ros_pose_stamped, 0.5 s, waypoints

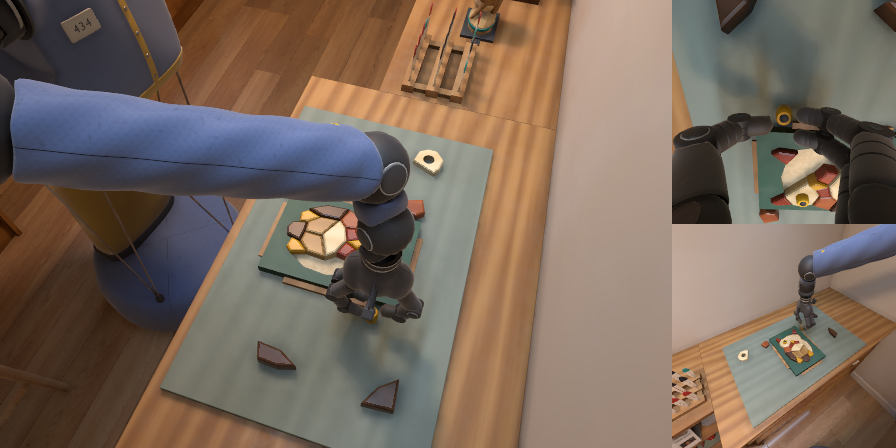R 857 -207 51, 0 0 -100, -98 -17 0, 26, tips 0 -25 159, 15 23 161, -15 23 160. Base. Camera 980 -578 893, -26 49 -83, 88 47 0
pose: {position: {x: 0.8574, y: -0.2072, z: 0.0515}, orientation: {x: 0.766, y: -0.643, z: -0.001, w: 0.002}}
gripper: {position: 0.0259}
thumb: {thumb_x: 0.0000, thumb_y: -0.0253, thumb_z: 0.1586}
index: {index_x: 0.0152, index_y: 0.0233, index_z: 0.1605}
middle: {middle_x: -0.0152, middle_y: 0.0229, middle_z: 0.1604}
base: {forward: 0.0000, left: 0.0000, turn_left: 0.000}

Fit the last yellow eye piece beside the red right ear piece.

pose: {position: {x: 0.8598, y: -0.2061, z: 0.0390}, orientation: {x: 0.765, y: -0.643, z: -0.002, w: 0.003}}
gripper: {position: 0.0264}
thumb: {thumb_x: 0.0000, thumb_y: -0.0248, thumb_z: 0.1590}
index: {index_x: 0.0152, index_y: 0.0234, index_z: 0.1604}
middle: {middle_x: -0.0152, middle_y: 0.0228, middle_z: 0.1605}
